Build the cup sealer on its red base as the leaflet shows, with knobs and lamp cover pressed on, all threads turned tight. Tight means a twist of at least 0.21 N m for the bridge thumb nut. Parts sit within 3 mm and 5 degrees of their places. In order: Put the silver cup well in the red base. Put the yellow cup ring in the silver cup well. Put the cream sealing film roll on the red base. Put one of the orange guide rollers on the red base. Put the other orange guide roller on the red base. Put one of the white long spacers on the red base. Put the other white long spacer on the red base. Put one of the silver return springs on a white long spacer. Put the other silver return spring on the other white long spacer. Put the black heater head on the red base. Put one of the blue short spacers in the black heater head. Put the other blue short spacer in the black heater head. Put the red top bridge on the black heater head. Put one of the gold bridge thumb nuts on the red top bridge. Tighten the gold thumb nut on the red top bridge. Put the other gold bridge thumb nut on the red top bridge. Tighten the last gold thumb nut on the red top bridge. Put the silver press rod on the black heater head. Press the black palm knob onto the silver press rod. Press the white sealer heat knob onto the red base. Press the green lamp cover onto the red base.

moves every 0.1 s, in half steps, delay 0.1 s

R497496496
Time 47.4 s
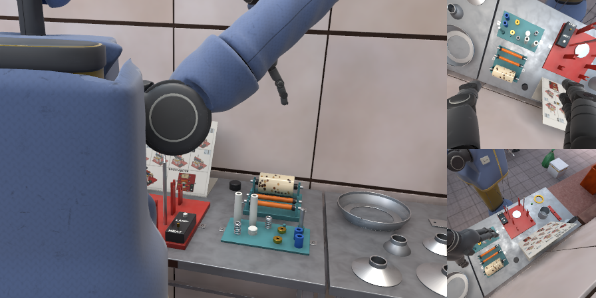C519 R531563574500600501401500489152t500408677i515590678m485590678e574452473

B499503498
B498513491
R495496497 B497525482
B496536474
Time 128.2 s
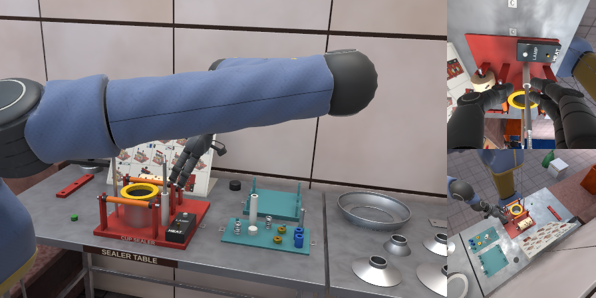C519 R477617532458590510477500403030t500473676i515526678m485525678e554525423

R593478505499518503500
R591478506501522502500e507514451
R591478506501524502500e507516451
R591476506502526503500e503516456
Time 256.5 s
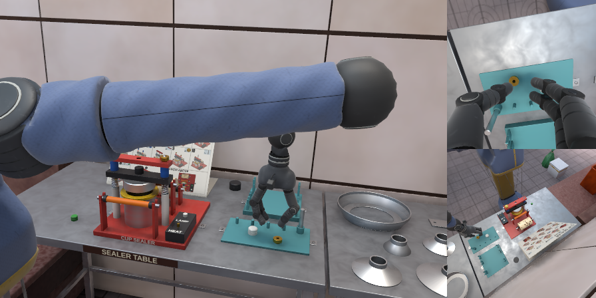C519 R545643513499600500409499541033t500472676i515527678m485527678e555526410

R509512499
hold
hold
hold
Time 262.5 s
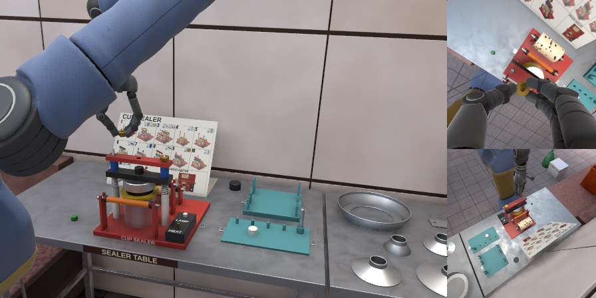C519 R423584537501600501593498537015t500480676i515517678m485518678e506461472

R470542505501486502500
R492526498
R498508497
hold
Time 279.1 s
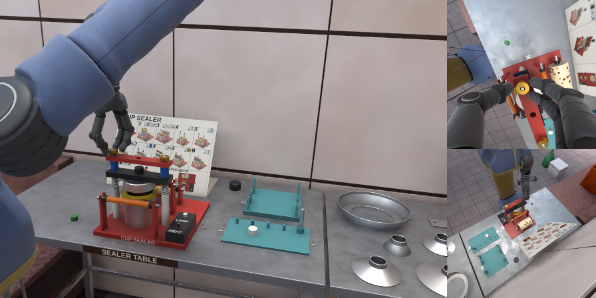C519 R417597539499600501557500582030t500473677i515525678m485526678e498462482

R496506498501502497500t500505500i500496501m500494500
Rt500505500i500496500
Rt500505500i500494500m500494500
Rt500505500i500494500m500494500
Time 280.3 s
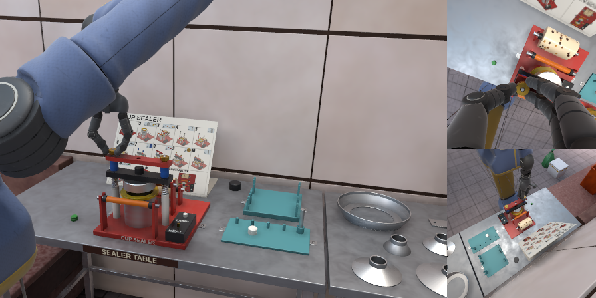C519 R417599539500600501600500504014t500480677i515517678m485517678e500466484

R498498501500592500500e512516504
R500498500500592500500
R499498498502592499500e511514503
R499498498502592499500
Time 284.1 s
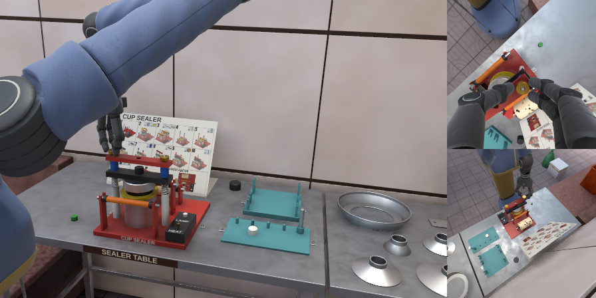C519 R418598539500600501437499577029t500473677i515524678m485525678e506476486

R498496501499410498500e495490496
R498496501500410500500e504506500
R497498499500410500500
R500500500500408500500
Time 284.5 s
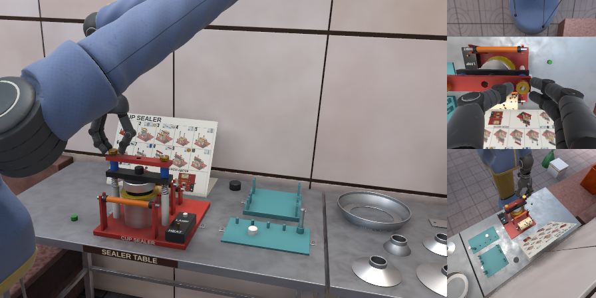C519 R418597539500600501402500519030t500473677i515525678m485526678e506474486

R498498501499408498500e496494498
R496496500499408498500
R494496499500408500500e495490496
R494498499500408500500
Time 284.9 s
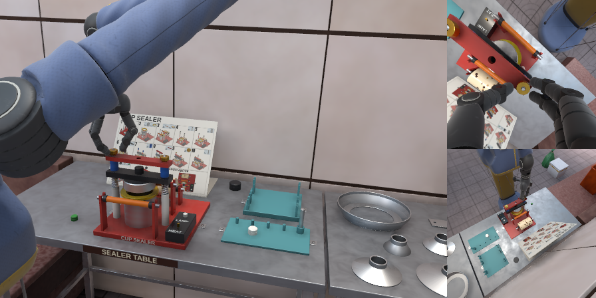C519 R418598540500600501418501443030t500473677i515525678m485526678e504472485

R497498499500406500500e495490496
R497498499500406500500
R494496499500408500500
R494496499500408500500e493490497
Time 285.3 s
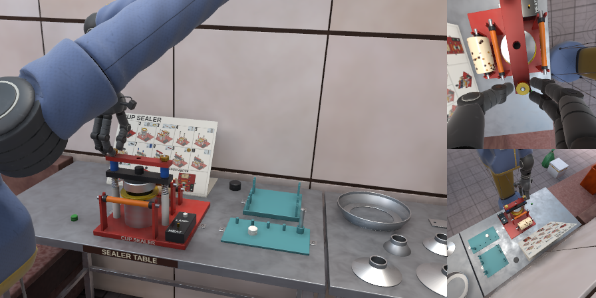C519 R418598540500600501467501406030t500473677i515525678m485526678e503470485

R494498499500408500500
R496498498500408500500e493488497
R496498498500406500500
R496496498502406499500
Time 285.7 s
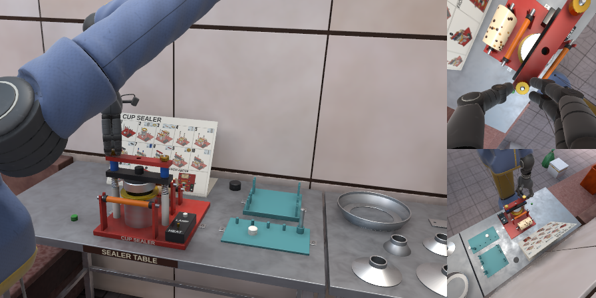C519 R417598540500600500537500407030t500473677i515525678m485526678e501467485

R498498497502408499500e494490494
R498498497500408500500
R495496496500408500500e492490495
R496496498499408498500
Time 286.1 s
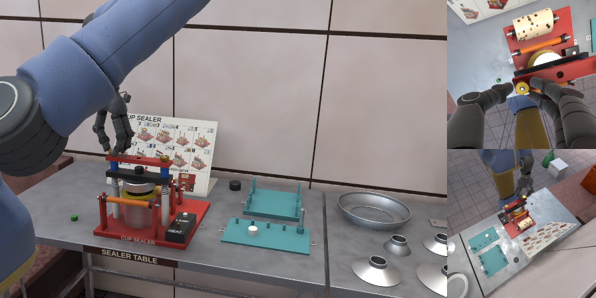C519 R417598539500600501589500454030t500473677i515525678m485526678e499465484

R496496498499408498500
R498498497500408500500e496492493
R500498496500406500500
R500498496500406500500e496490493
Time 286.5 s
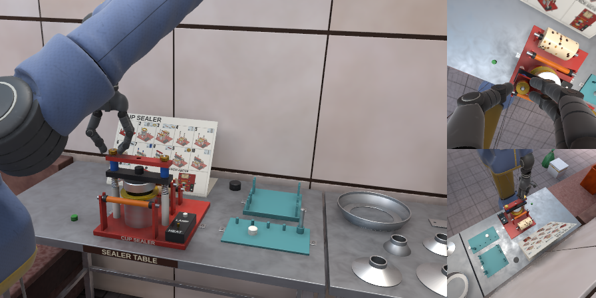C519 R417598539500600501597499523030t500473677i515525678m485526678e497461483

R498496497500408500500
R499496498500420500500
R499498498499456498500e497496499
R497498499500486500500
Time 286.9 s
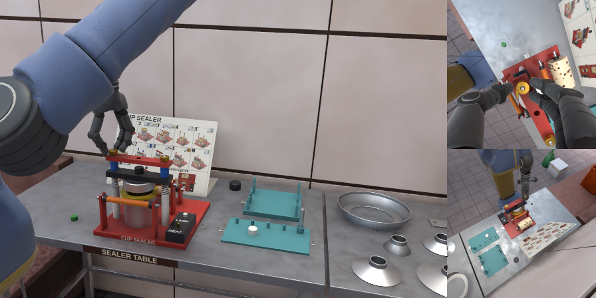C519 R417598539500600501558499581030t500473677i515525678m485526678e495458481

R496498498500498500500
hold
hold
R497502499500502500500t500502500i500498500m500498500
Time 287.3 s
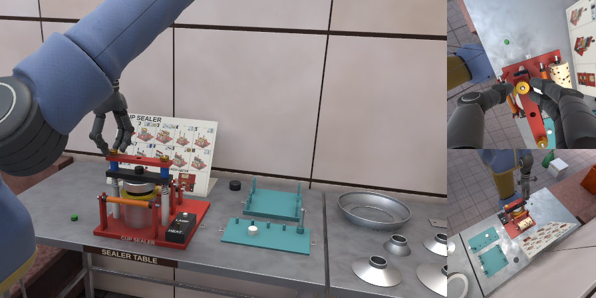C519 R417598539500600501556499583030t500473677i515525678m485526678e495458481

R496506500t500505500i500495500m500494500
Rt500505500
Rt500505500i500495500m500494500
R498498497t500505500i500495500m500494500
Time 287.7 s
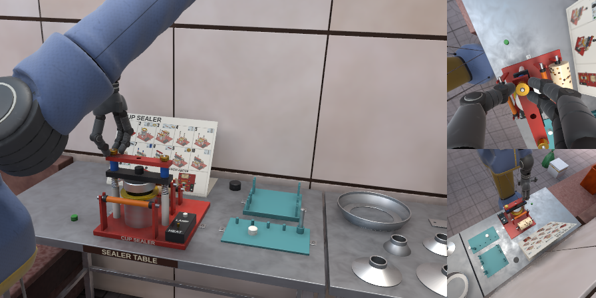C519 R417599539500600501557499582021t500477677i515521678m485521678e495459482

R498498497500508500500t500501500i500495500m500494500
R497498499500540500500i500495500m500499500e508510502
R496498500500574500500t500506498i500497499m500496498
R496498500500590500500t500512495i500494497m500492496e513516506
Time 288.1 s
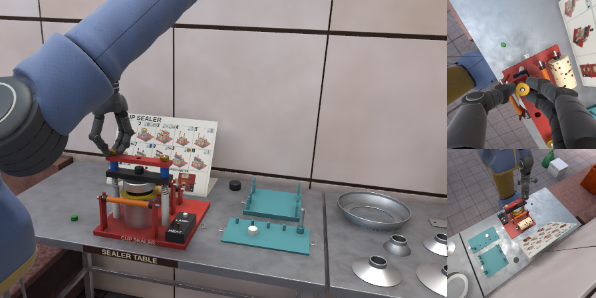C519 R417599539500600501573499568018t500478677i515518679m485519679e495460482

R497498499500592500500t500516494i500491496m500488495
R497498499500592500500e512516504
R497498499500592500500
R497496499500594500500e512516504
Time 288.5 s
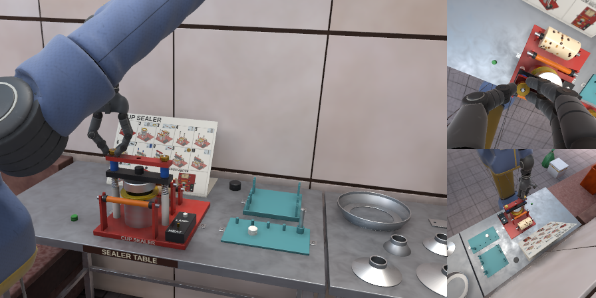C519 R417599539500600500600500496014t500481676i515517678m485518678e498464484

R497496499500594500500t500513495
R497498499502592499500
R499498498500592500500e511516503
R499496498500592500500
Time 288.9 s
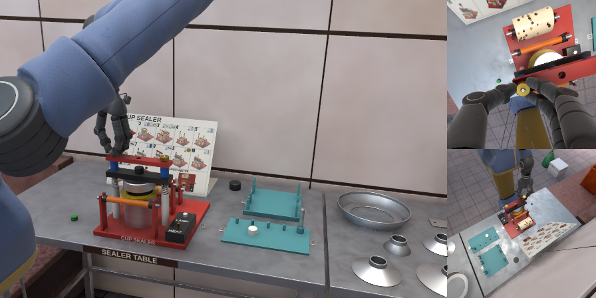C519 R417599540500600501573501431014t500481676i515517678m485518678e500466485

R499496498500592500500
R499498498500594500500e512518504
R499498498500594500500
R498496497500592500500e511516503
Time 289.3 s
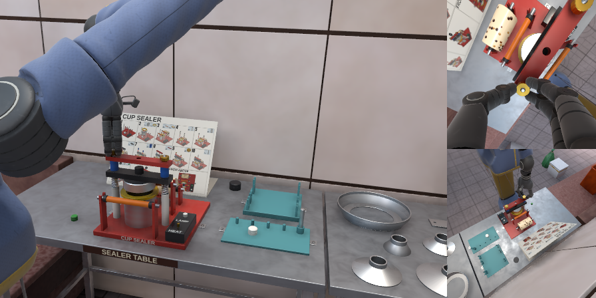C519 R418599540500600501519501402014t500481676i515517678m485518678e502469485

R498498497500592500500
R498498497500592500500e509516504
R498496497500592500500
R496498498500592500500e511516503
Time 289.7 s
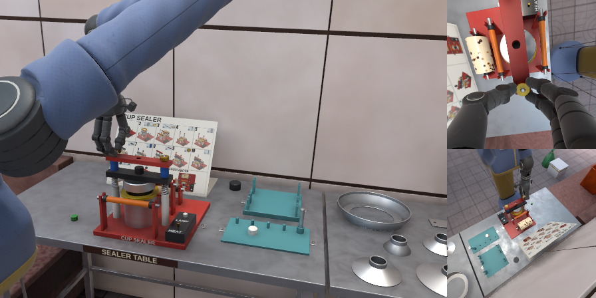C519 R418599540500600501443500418014t500480676i515517678m485518678e504472486

R496498498500592500500
R496496498500594500500e508516502
R496498498500594500500
R496498498500592500500e510514501
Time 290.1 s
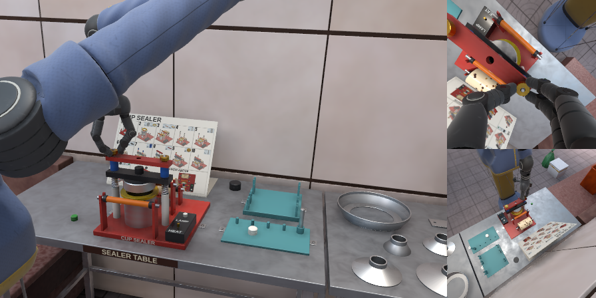C519 R418599539500600501406500467014t500480676i515517678m485518678e505474486

R496498498500592500500
R496498498500592500500
R496498498500592500500e510514501
R496498498500592500500
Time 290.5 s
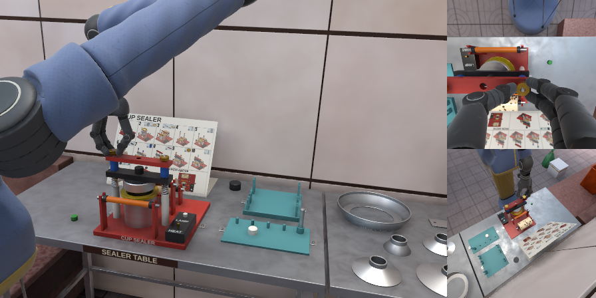C519 R418599539500600500407500536014t500480676i515517678m485518678e507478487

R494498499502594499500e508512502
R494498499500594500500
R494498499500592500500e509516504
R494498499500590500500
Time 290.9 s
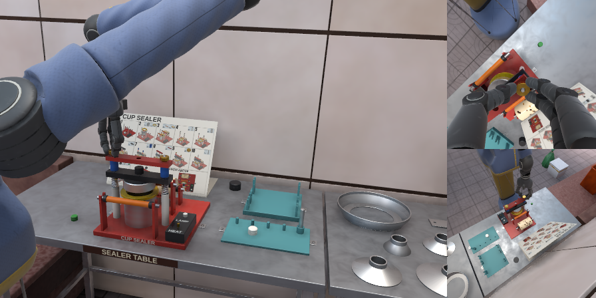C519 R418599539500600500453500589014t500480676i515517678m485518678e508479488

R496498498500560500500
R497498499500524500500
hold
hold
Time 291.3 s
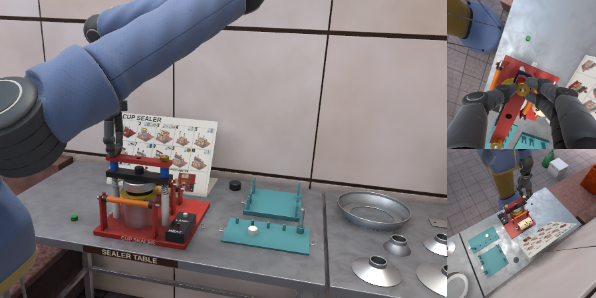C519 R418599539500600500488500599014t500480676i515517678m485518678e508482489

Rt500512495i500493497m500491497
R497496499t500505498i500497499m500496499
R497494499t500499500i500501500m500501500
R497492499502492499500t500498500i500502500m500502500e501494494
R497490499502460499500t500497500i500503500m500503500e500490493
R499490498500426500500t500497500i500504500m500504500e501490490
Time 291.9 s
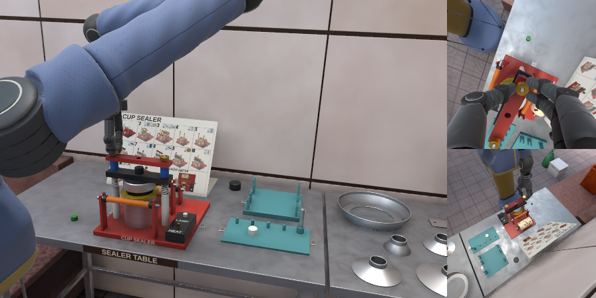C519 R418599539500600501481499598019t500478677i515519678m485519678e508481488

R499494498500412500500t500495500i500506500m500506500e500492493
R499496498500410500500t500496500
R500496500500408500500t500498500e500494496
R500498500500408500500i500502500
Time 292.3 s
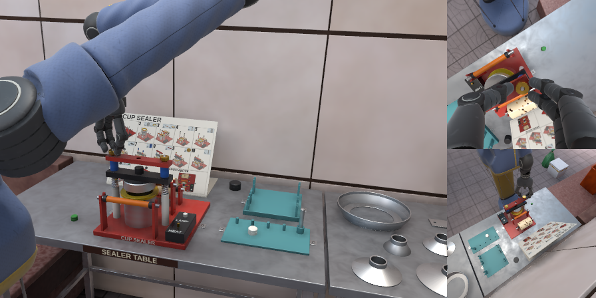C519 R418598539500600501424499566029t500473677i515524678m485525678e508478487

R498496501500408500500e495492496
R498498501499406498500
R497498499500408500500e496494498
R497498499500408500500
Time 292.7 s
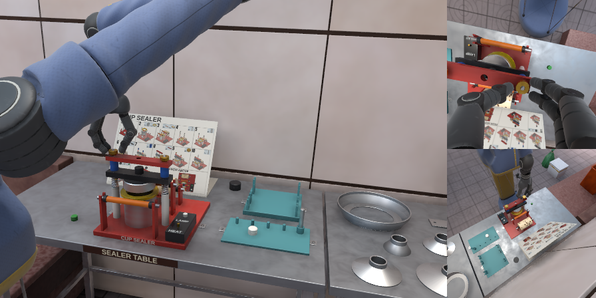C519 R418598539500600500400500500030t500473677i515525678m485526678e506476486

R497496499502408499500e495490496
R497498499500408500500
R496498500500408500500e496492498
R496498500500406500500
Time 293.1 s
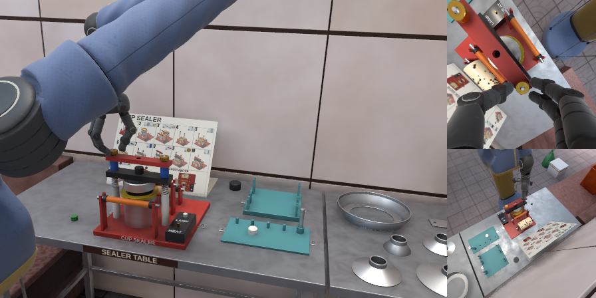C519 R418598540500600500424500435030t500473677i515525678m485526678e505473486

R497496499500406500500e493490497
R496498498500408500500
R494496499502408499500e493490497
R494498499502408499500
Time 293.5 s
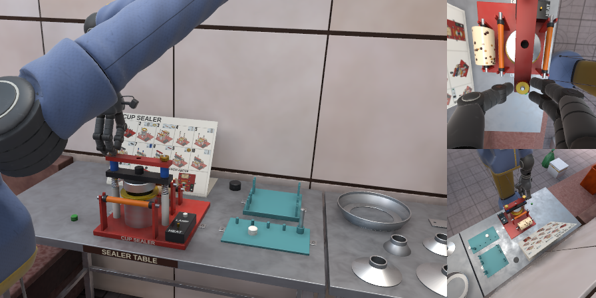C519 R418598540500600501494501400030t500473677i515525678m485526678e502469485

R496498498500408500500e495490496
R496498498500408500500
R496496498500408500500e494490494
R496496498500408500500
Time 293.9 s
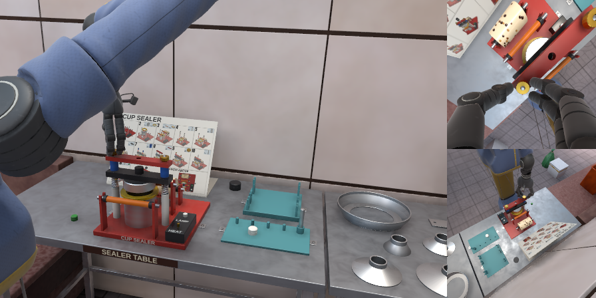C519 R417598540500600501554501416030t500473677i515525678m485526678e501467485

R496496498500406500500e495490496
R496498498500406500500
R496498498500408500500e495490496
R498498497500408500500
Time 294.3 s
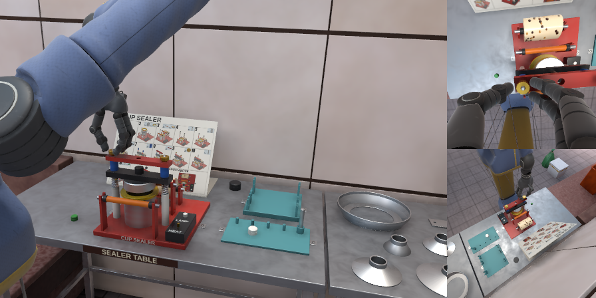C519 R417598540500600500596500472030t500473677i515525678m485526678e499464484

R498496497500408500500e496488493
R498496497500408500500
R498498497500408500500e494490494
R498498497500408500500
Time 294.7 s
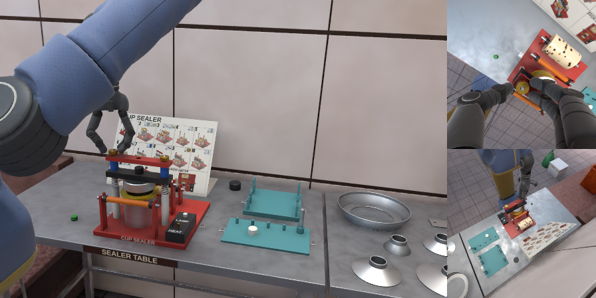C519 R417598539500600500587500549030t500473677i515525678m485526678e496460482

R498496497500410500500
R500498496500438500500e498494497
hold
R497498499
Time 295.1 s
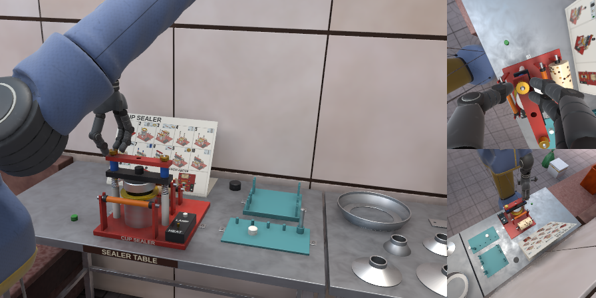C519 R417598539500600500557500582030t500473677i515525678m485526678e495459481

R497496499500500500500
hold
R496498498t500503500i500498500m500497500
R496502498t500506500i500496500m500495500
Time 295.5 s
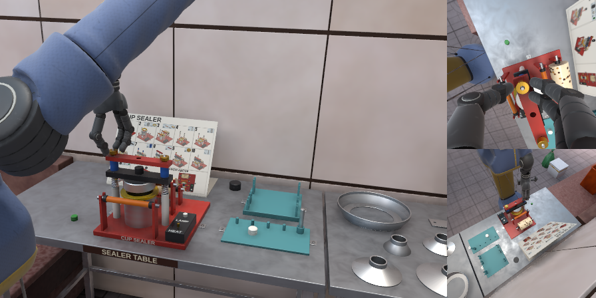C519 R417598539500600500557500582030t500473677i515525678m485526678e495458481

R496506498502502499500m500495500
Rt500506500i500496500m500495500
Rt500506500i500496500m500495500
Rt500501500i500496500m500495500
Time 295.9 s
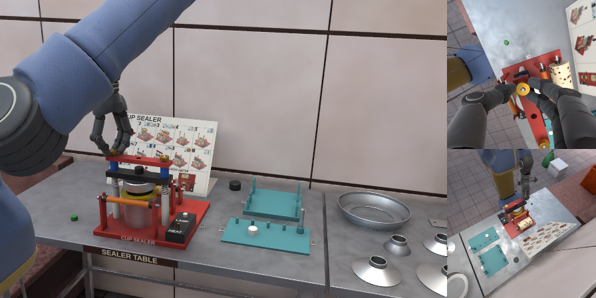C519 R417599539500600501558499582018t500480677i515521678m485520678e495459482

R499498498500502500500i500496500m500500499
R497498499500532500500t500505498i500498499m500496498
R497498499500572500500t500519492i500490496m500488495e510514505
R497500499500592500500t500528487i500483493m500479492
